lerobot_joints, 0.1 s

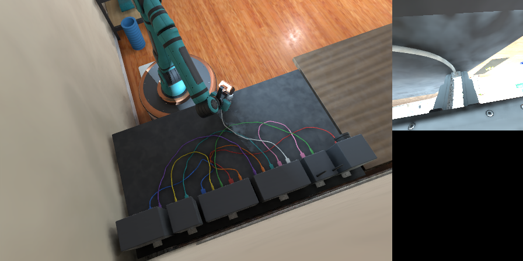R joints -32 -2 126 47 81 -128, 353 374 18, -60 47 -64, -62 -79 0, 15. Camera 1003 342 1133, -38 -11 -92, -3 99 -11
{"j1.pos": -32.3, "j2.pos": -2.1, "j3.pos": 126.4, "j4.pos": 46.7, "j5.pos": 81.3, "j6.pos": -128.1, "grip.pos": 14}

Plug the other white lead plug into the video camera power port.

{"j1.pos": -32.5, "j2.pos": -3.3, "j3.pos": 124.4, "j4.pos": 47.2, "j5.pos": 82.4, "j6.pos": -124.5, "grip.pos": 0}
